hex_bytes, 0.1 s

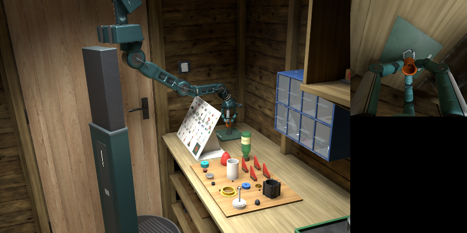R 312 726 1982, 0 100 0, -96 0 -27, 29, tips 0 -21 152, 21 12 152, -20 12 152. Base. Camera 1627, -2 32 95, 100 5 0

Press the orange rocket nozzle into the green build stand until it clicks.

800800800800800800E8A800800800800800800800800800800800800
